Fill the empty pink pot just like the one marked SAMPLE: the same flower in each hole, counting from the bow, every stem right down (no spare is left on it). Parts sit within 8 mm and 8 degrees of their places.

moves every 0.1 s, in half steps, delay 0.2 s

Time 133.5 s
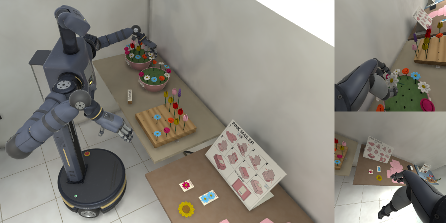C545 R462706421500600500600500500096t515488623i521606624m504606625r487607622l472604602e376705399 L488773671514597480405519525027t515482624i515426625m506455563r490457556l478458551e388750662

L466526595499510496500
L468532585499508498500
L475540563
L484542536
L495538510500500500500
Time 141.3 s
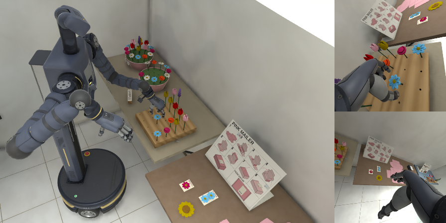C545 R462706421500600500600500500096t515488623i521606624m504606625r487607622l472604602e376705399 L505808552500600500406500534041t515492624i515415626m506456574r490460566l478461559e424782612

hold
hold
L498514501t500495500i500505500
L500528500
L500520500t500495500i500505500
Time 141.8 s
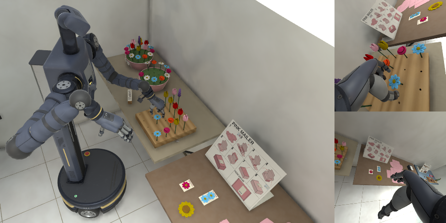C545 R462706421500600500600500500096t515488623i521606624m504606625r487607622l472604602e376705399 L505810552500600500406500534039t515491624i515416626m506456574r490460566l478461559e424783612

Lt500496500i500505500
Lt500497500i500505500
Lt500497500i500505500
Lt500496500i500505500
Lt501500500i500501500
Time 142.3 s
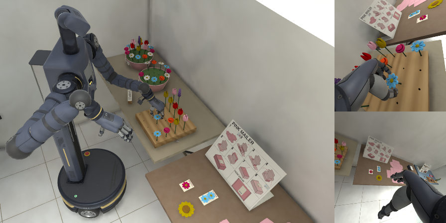C545 R462706421500600500600500500096t515488623i521606624m504606625r487607622l472604602e376705399 L505812552500600500406500534029t515484624i515424626m506456574r490460566l478461559e423783612

Lt501497500i501504499
Lt501492499i501509498m500500497r500499498l501500498
Lt500488498i501512498r500500497
Lm500500497r500500497l501499497
L500498500t500488498i501511498m500500497r500500497
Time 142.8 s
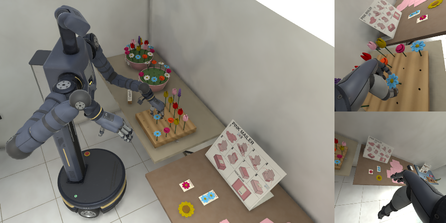C545 R462706421500600500600500500096t515488623i521606624m504606625r487607622l472604602e376705399 L505812552500600500406500534027t515483624i515427625m506456572r490460564l479461558e423783612

L500482500i501512498m500500497r500500497l501500498
L500464500m500500497r500500497l500500498
L500454500
L499450503m500500497r500499497l500500498
L495444515
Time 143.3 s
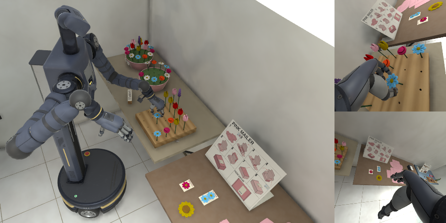C545 R462706421500600500600500500096t515488623i521606624m504606625r487607622l472604602e376705399 L504806552500600500406500534027t515483624i515426625m506456568r490460560l479460554e425782612

L490440534m500500497r500499497l500499498
L481440557499500498500
L474442577499500496500
L470450589496500495500m500499498r500499499l500499499
L469456593496500495500
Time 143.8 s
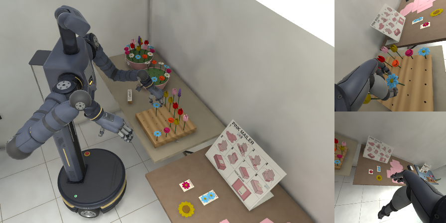C545 R462706420500600500600500500096t515488623i521606624m504606625r487607622l472604602e376705399 L501789564502600499406502534027t515483624i515426625m506456564r490459557l478459552e425779621

L468460594499502496500
L468462594499500496500
L468466596497500497500
L467470598496500495500
L467472598498500494500
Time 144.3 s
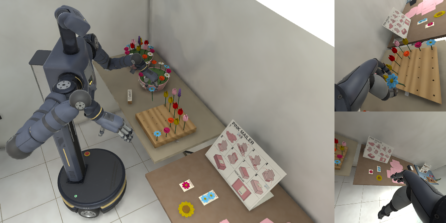C545 R462706420500600500600500500096t515488623i521606624m504606625r487607622l472604602e376705399 L492778590507600496406508534027t515483624i515426625m506455562r490458556l478458551e410771642

L467474598499500496500e419460546
L468478600499500496500e419468529
L470480600498500494500e422478515
L470480600498500494500e432486502
L469482602499500496500e442492494
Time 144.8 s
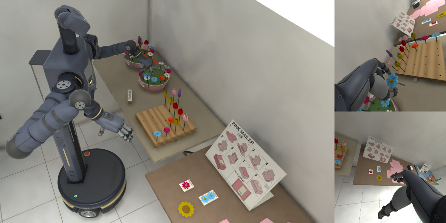C545 R462706421500600500600500500096t515488623i521606624m504606625r487607622l472604602e376705399 L482771618512599493407514534027t515483624i515426625m506455562r490458556l478458551e387762653

L469486604497498497500
L469488604497498497500
L469490602499500496500
L469494602499500496500
L471500603498500494500
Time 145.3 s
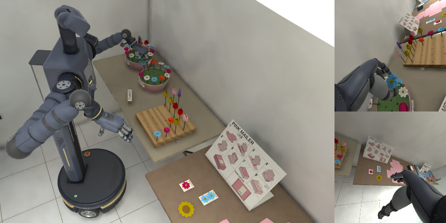C545 R462706421500600500600500500096t515488623i521606624m504606625r487607622l472604602e376705399 L473767646517598490408519533027t515483624i515426625m506455562r490458556l478458551e375760651

L471504603498500494500
L473510603499500496500
L475518602499500496500
L481536595499500496500
L487552582499500496500
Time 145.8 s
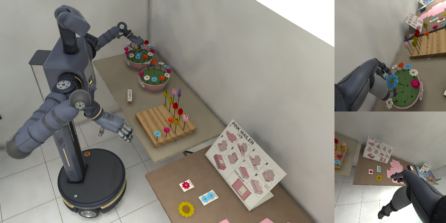C545 R462706421500600500600500500096t515488623i521606624m504606625r487607622l472604602e376705399 L466769675522597488409525533027t515483624i515426625m506455562r490458556l478458551e374759652

L499564552
L509570522
L510560505
L509540496
L505520496
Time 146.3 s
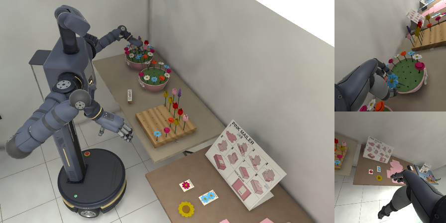C545 R462706421500600500600500500096t515488623i521606624m504606625r487607622l472604602e376705399 L465785687524596487410527533027t515483624i515426625m506455562r490458556l478458551e378761651

hold
hold
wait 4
L504510499497500499500
L505522496
L505522496498500501500
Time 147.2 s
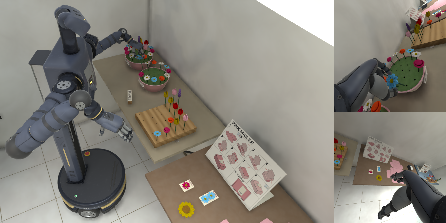C545 R462706421500600500600500500096t515488623i521606624m504606625r487607622l472604602e376705399 L466788687524596487409527533027t515483624i515426625m506455562r490458556l478458551e379762650

L504516499
L504512499t499489499r499499500
L503512497
L504512499
L504514499
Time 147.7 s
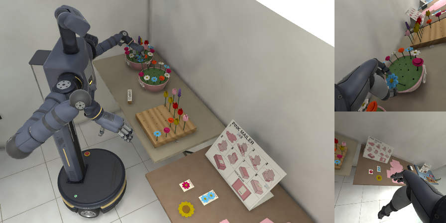C545 R462706421500600500600500500096t515488623i521606624m504606625r487607622l472604602e376705399 L467793686524596486409527532027t514483624i515427625m506455562r490457556l478458551e380764649

L506520498
L507526495
L507528495t501488498
L507528497
L507522497
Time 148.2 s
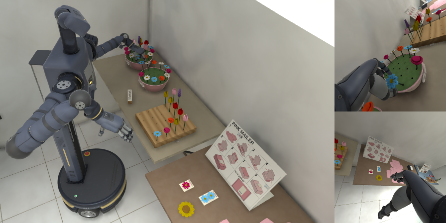C545 R462706421500600500600500500096t515488623i521606624m504606625r487607622l472604602e376705399 L469799685524596485409527532027t513483624i515427625m506455562r489457556l478458551e381765648

L505518496
L501510497
hold
hold
hold
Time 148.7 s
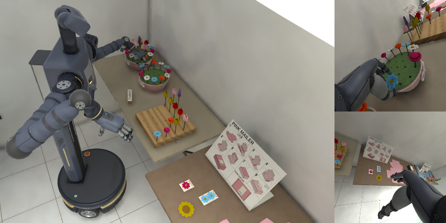C545 R462706421500600500600500500096t515488623i521606624m504606625r487607622l472604602e376704399 L470803684524596486409527532027t513483624i515427625m506455562r489457556l478458551e382766647

Lt501491499i501508499
Lt500497500i500503500
Lt500501500i500499500
Lt500502500i500498500
Lt500503500i500497500
Lt500504500i500496500
Lt501505500i500493500m500501505r500501502l501502502
Lt501503500m500501506r500502506l500501503
Lm500500506r500501504l500501504
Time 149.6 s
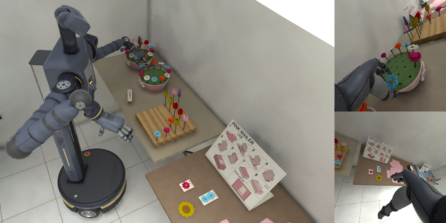C545 R462706421500600500600500500096t515488623i521606624m504606625r487607622l472604602e376705399 L470804684524596486409527532034t513487624i515422626m506455562r489457556l478458551e382766647

Lt501500500m500500506l500501503
Lm500500506r500500502l501502504
L500498500l501501504
L498492501r500500502
L495480504r500500502
